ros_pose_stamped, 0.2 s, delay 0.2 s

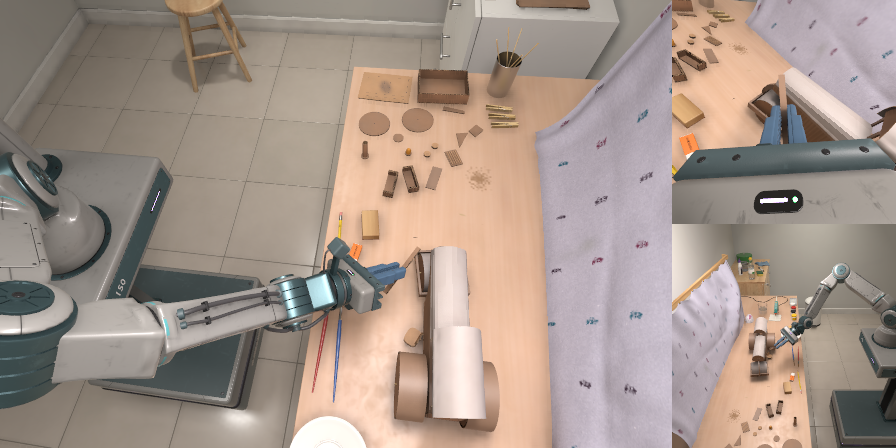R 697 22 168, 76 49 -42, 64 -65 41, 8. Camera 660 -276 889, -11 47 -88, 99 14 -5
pose: {position: {x: 0.6965, y: 0.0220, z: 0.1678}, orientation: {x: -0.729, y: -0.420, z: -0.539, w: 0.027}}
gripper: {position: 0.0080}

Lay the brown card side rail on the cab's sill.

pose: {position: {x: 0.7008, y: -0.0257, z: 0.1720}, orientation: {x: -0.673, y: -0.516, z: -0.530, w: 0.004}}
gripper: {position: 0.0054}
